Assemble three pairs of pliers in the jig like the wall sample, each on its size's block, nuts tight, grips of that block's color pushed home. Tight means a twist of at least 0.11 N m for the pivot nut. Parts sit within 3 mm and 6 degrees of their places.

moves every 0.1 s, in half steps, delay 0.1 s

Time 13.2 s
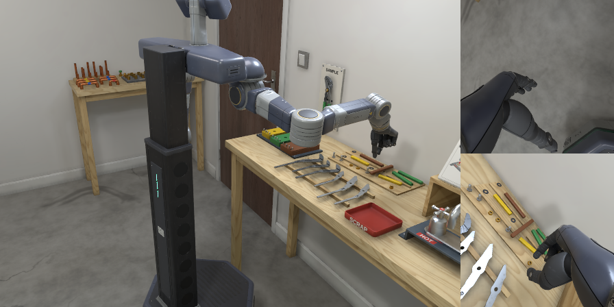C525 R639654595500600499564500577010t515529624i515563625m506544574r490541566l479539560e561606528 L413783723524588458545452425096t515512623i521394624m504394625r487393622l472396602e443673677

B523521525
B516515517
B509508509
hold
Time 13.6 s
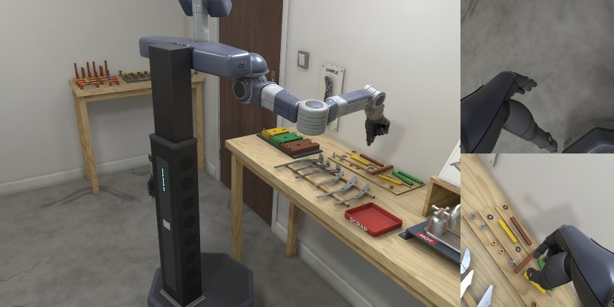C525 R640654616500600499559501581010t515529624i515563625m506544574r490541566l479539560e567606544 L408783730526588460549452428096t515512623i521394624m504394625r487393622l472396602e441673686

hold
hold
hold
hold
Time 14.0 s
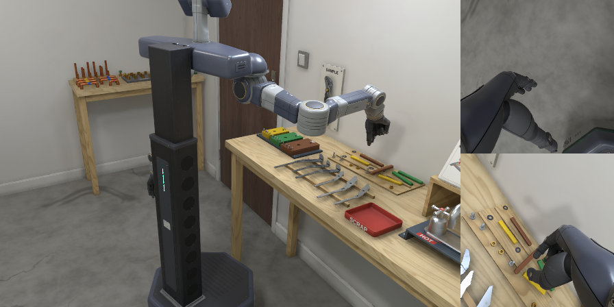C525 R641654614500600500559500581010t515529624i515563625m506544574r490541566l479539560e567606544 L408783730526588460549452427096t515512623i521394624m504394625r487393622l472396602e441673685

hold
hold
hold
R511514511
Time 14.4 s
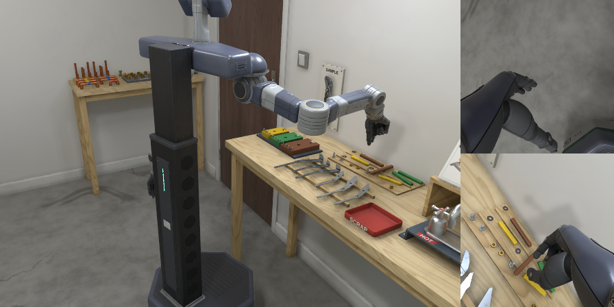C525 R641654615500600500559500581010t515529624i515563625m506544574r490541566l479539560e567606544 L408783730526588460549452427096t515512623i521394624m504394625r487393622l472396602e441673686

R524534525
R521566524
R511590511e506544516
R503584503e499538510
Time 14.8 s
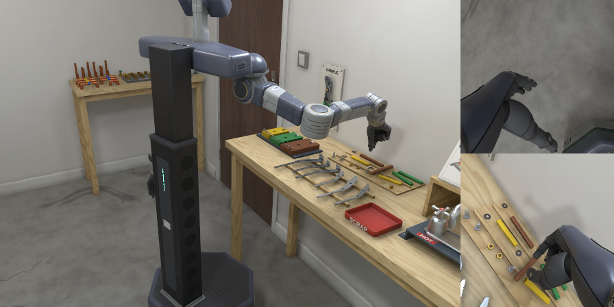C525 R645668619500600500559500581010t515529624i515563625m506544574r490541566l479539560e571613549 L408783730526588460549452427096t515512623i521394624m504394625r487393622l472396602e441673686

R499562498
R496532499
hold
hold
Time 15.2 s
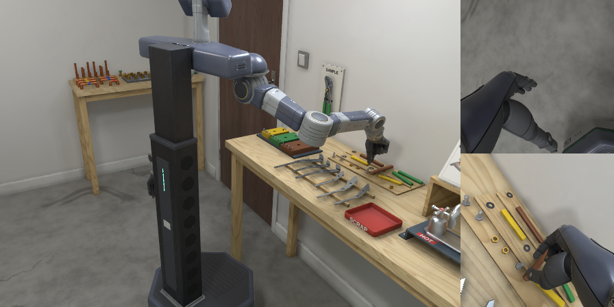C525 R645677619500600500559500581010t515529624i515563625m506544574r490541566l479539560e570618550 L408783730526588460549452427096t515512623i521394624m504394625r487393622l472396602e441673686

hold
hold
R496502499
R493518502
R490538506502502501500
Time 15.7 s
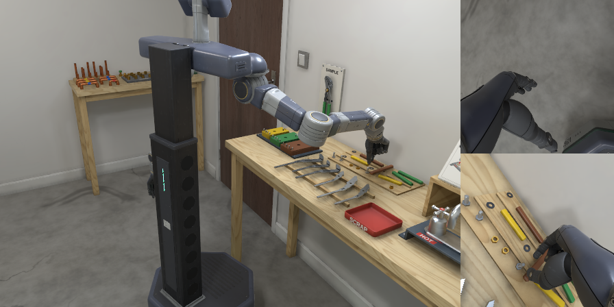C525 R645677619500600500559500581010t515529624i515563625m506544574r490541566l479539560e570619550 L408783730526588460549452427096t515512623i521394624m504394625r487393622l472396602e441673686

R492544506
R498538501
R498522499
hold
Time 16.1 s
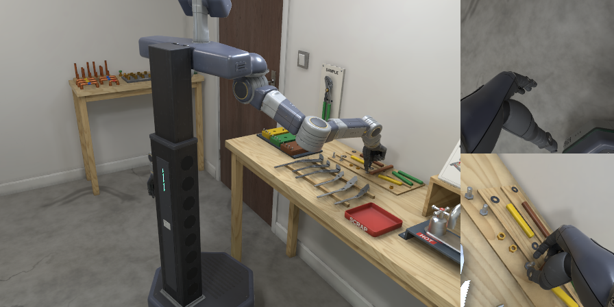C525 R644686620500600500560500580010t515529624i515563625m506544574r490541566l479539560e569624551 L408783730526588460549452427096t515512623i521394624m504394625r487393622l472396602e441673686

hold
Rt500504500i500496500
Rt500505500i500495500
Rt500505500
